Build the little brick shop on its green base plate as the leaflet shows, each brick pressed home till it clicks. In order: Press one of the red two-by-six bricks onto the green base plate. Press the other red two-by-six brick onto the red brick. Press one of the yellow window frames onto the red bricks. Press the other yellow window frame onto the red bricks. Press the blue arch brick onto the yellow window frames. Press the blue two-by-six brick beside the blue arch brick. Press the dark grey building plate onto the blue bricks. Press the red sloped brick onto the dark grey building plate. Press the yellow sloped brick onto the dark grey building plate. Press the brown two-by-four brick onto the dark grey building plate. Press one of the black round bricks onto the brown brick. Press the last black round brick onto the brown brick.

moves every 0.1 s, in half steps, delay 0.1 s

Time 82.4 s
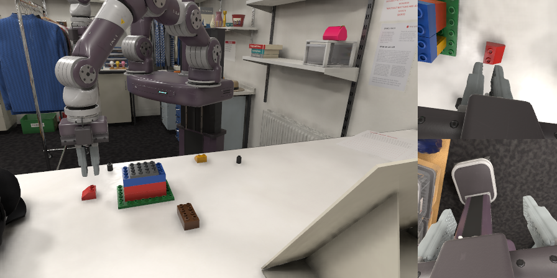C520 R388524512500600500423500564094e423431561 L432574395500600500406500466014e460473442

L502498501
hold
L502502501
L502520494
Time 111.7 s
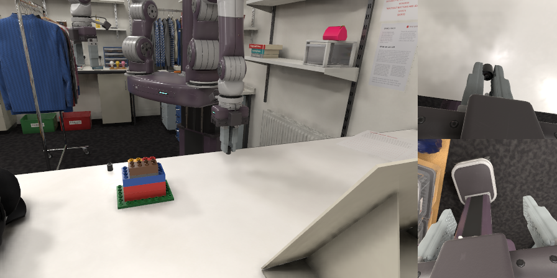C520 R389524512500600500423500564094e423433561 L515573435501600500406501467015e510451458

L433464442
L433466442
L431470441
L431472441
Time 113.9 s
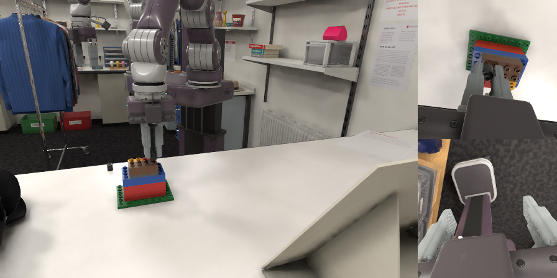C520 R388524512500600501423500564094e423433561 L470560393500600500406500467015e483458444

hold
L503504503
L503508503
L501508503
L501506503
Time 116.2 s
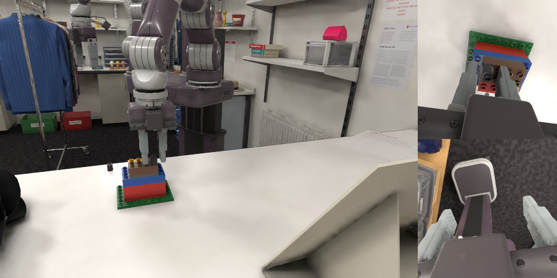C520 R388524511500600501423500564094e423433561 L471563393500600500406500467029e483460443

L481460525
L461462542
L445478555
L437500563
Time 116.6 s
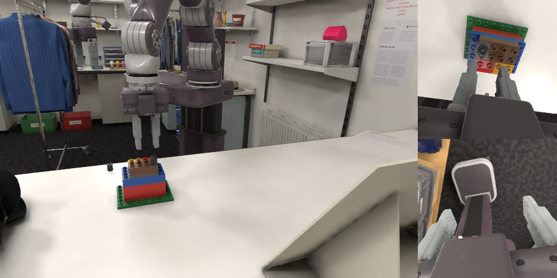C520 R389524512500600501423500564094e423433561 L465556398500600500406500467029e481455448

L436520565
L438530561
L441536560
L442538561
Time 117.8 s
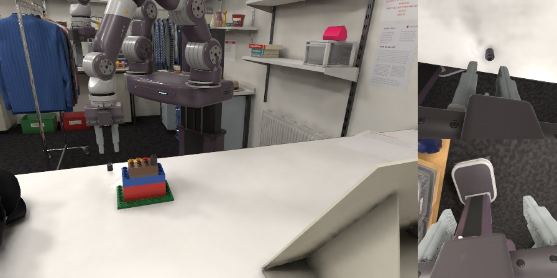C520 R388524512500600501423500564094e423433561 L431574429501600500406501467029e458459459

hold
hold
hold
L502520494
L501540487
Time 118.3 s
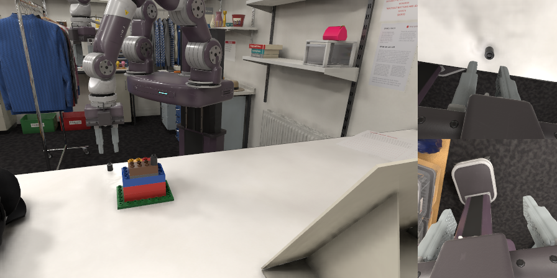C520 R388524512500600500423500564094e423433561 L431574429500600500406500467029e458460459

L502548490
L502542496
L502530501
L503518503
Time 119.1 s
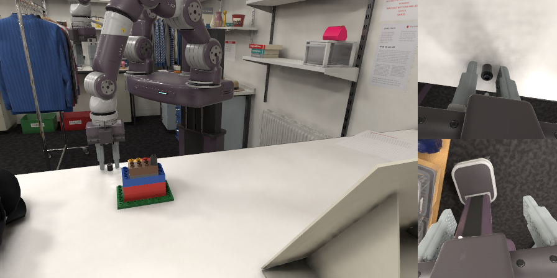C520 R388524512500600500423500564094e423433561 L431586427500600500406500467029e454468454

hold
L501498503
hold
hold
hold
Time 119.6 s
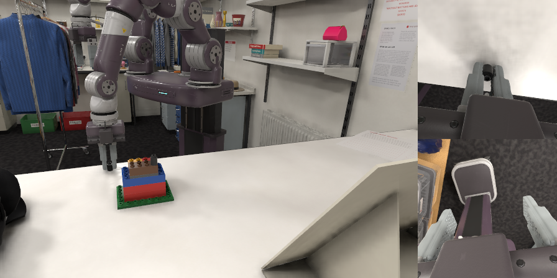C520 R388524512500600500423500564094e423433561 L431586428499600500406500467015e455468454

L508480492
L514460482
L526448470
L534444455
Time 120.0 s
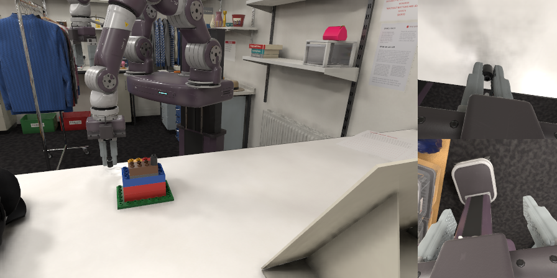C520 R388524512500600500423500564094e423433561 L433580425499600500406499467015e457465454

L539444447
L539444443
L540444445
L541444443499500497500
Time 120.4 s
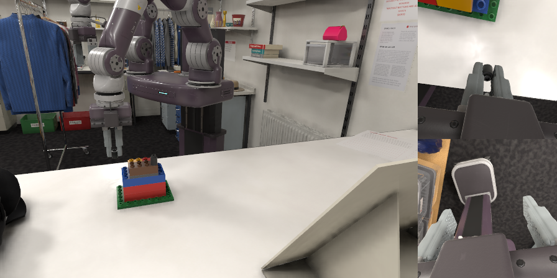C520 R388524512500600500423500564094e423433561 L441568413499600500406499467015e465460453

L541446443
L543452442
L546462437
L547476435
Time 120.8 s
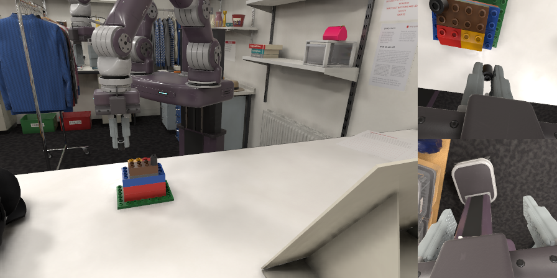C520 R388524512500600500423500564094e423433561 L451558401500600500406500467015e472456450

L541496443
L534512454
L520518474
L508518492
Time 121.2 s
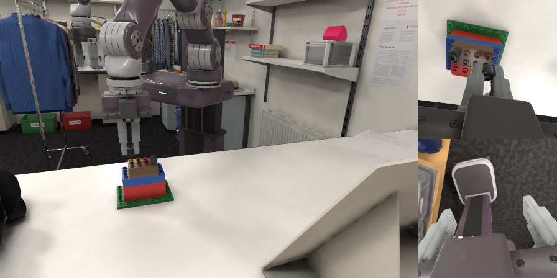C520 R388524511500600500423500564094e423433561 L459558389500600501406500467015e477461444

hold
hold
L499498502
hold
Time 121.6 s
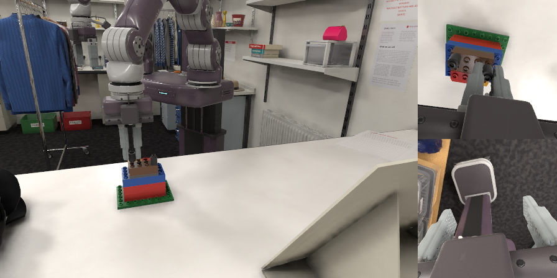C520 R388524512500600500423500564094e423433561 L459560389500600500406500467015e477462443

hold
L500504500
L500508500
L499508502
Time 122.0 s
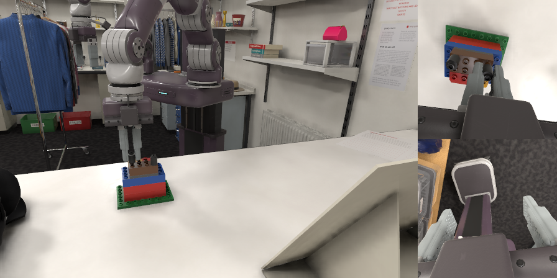C520 R388524512500600501423500564094e423433561 L459561389500600500406500467015e477463442

L501506503
L501504503
L501504503
L501504503
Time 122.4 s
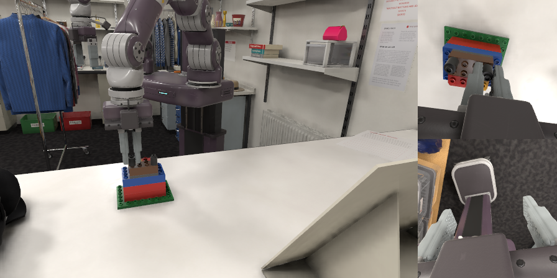C520 R388524512500600501423500564094e423433561 L459562388500600500406500467015e477464442

L501506503
L501508503
L501508503
hold
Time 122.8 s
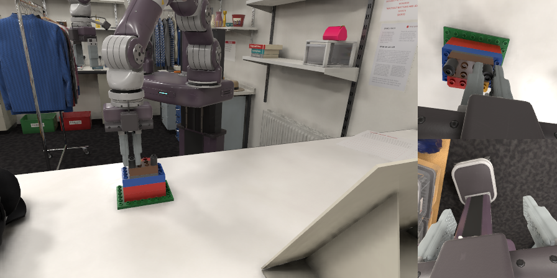C520 R388524512500600500423500564094e423433561 L459563388500600500406500467015e477464441

hold
L502498501
hold
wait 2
L501498503500500500514
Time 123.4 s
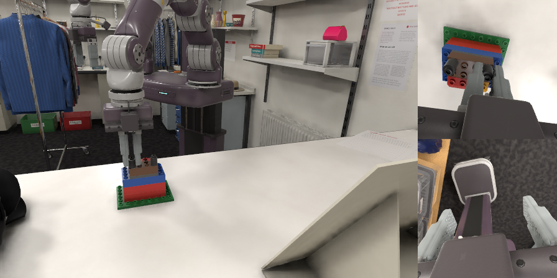C520 R388524512500600501423500564094e423433561 L459563388500600500406500467015e477464441

hold
hold
hold
hold
L501486509
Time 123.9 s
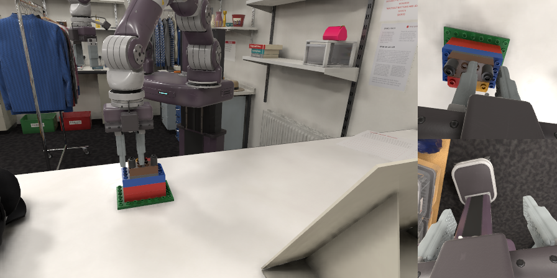C520 R388524512500600501423500564094e423433561 L459563388500600500406500467029e477465441

L504470517
L509454530
L514442545500500500540
L518436555500500500540
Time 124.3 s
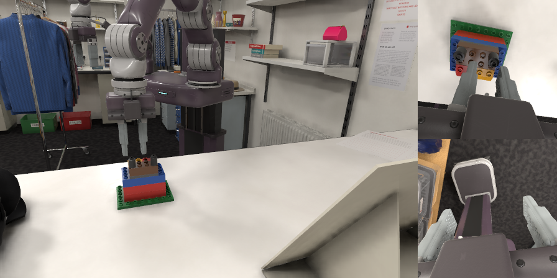C520 R388524511500600501423500564094e423433561 L460556393500600500406500467031e478460445

L519436558500500500524
L519450558
L520464556
L516478546
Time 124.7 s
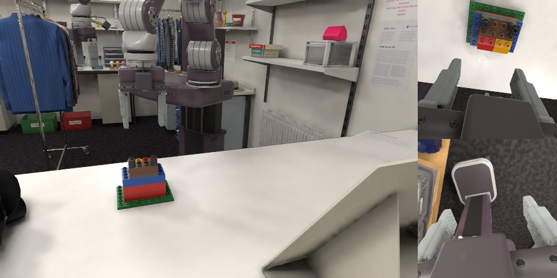C520 R388524512500600501423500564094e423433561 L464545405499600499406499467070e482448457

L511488531
L506496518503500499500
hold
hold
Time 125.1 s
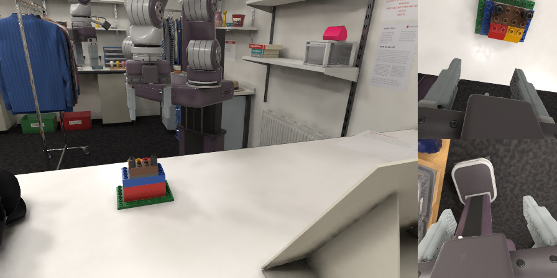C520 R388524512500600501423500564094e423433561 L466543410500600500406500467070e483444463

hold
L501498503
hold
hold
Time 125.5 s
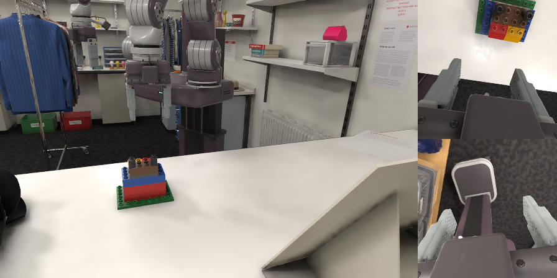C520 R388524512500600501423500564094e423433561 L466543410500600500406500467070e483444462

hold
hold
hold
hold
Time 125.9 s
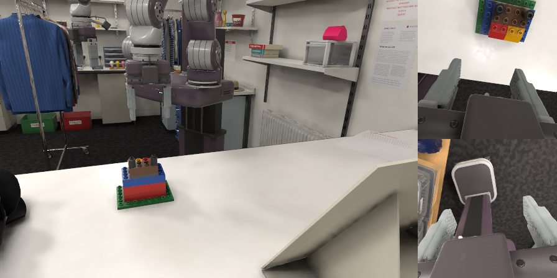C520 R388524512500600500423500564094e423433561 L466543410500600500406500467070e483444462

done
